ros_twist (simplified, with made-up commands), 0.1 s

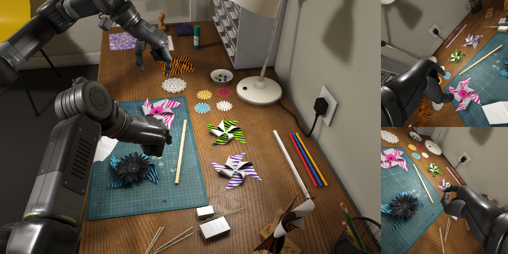R 532 -112 906, -1 0 -100, 95 30 -1, 0, tips 33 78 95, 29 110 121, 6 40 64, -10 38 59, -22 37 54. L 596 187 936, 2 -1 -100, -94 35 -2, 38, tips 15 -8 124, 16 -80 125, 6 -43 74, -10 -40 66, -21 -39 60. Camera 520 -628 1454, 16 72 -68, 98 -22 0

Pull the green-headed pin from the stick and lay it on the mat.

right_twist: {linear: {x: 0.056, y: 0.074, z: -0.056}, angular: {x: 0.01, y: 0.03, z: 0.35}}
right_gripper: {position: 0.000}
right_thumb: {thumb_x: 0.000, thumb_y: 0.000, thumb_z: 0.000}
right_index: {index_x: 0.000, index_y: 0.000, index_z: 0.000}
right_middle: {middle_x: 0.000, middle_y: 0.000, middle_z: 0.000}
right_ring: {ring_x: 0.000, ring_y: 0.000, ring_z: 0.000}
right_little: {little_x: 0.000, little_y: 0.000, little_z: 0.000}
left_twist: {linear: {x: 0.048, y: -0.031, z: -0.060}, angular: {x: 0.00, y: -0.02, z: -0.35}}
left_gripper: {position: 0.033}
left_thumb: {thumb_x: 0.004, thumb_y: -0.011, thumb_z: 0.000}
left_index: {index_x: 0.004, index_y: 0.014, index_z: 0.000}
left_middle: {middle_x: 0.000, middle_y: 0.000, middle_z: 0.000}
left_ring: {ring_x: 0.000, ring_y: 0.000, ring_z: 0.000}
left_little: {little_x: 0.000, little_y: 0.000, little_z: 0.000}
